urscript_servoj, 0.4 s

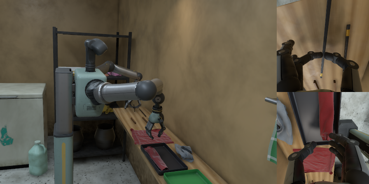R joints 118 60 -112 128 -84 12 -25, 413 -291 117, 0 0 -100, -100 -2 0, 34, tips 0 -27 145, 23 25 147, 0 25 147, -23 25 147. L joints 111 58 -131 77 -75 17 -88, 519 514 32, -8 -1 -100, 97 -24 -7, 2, tips 0 12 128, 23 -82 143, 0 -7 130, -23 -82 143. Torso joints 711. Base. Camera -113 -1521 691, 30 93 -23, 95 -30 6
servoj([2.0670, 1.0526, -1.9635, 2.2398, -1.4592, 0.2146, -0.4369]) # right
rq_move(185) # right
set_thumb([0.000, -0.027, 0.145]) # right
set_index([0.023, 0.025, 0.147]) # right
set_middle([0.000, 0.025, 0.147]) # right
set_ring([-0.023, 0.025, 0.147]) # right
servoj([1.9406, 1.0177, -2.2823, 1.3421, -1.3030, 0.3016, -1.5341]) # left
rq_move(251) # left
set_thumb([0.000, 0.012, 0.128]) # left
set_index([0.023, -0.082, 0.143]) # left
set_middle([0.000, -0.007, 0.130]) # left
set_ring([-0.023, -0.082, 0.143]) # left
set_torso([0.711])
set_base([0.000, 0.000, 0.0000])

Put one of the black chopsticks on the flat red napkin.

servoj([1.9580, 1.0280, -2.2476, 1.4348, -1.3308, 0.2769, -1.4338]) # left
rq_move(255) # left
set_thumb([0.000, 0.010, 0.127]) # left
set_middle([0.000, -0.003, 0.128]) # left
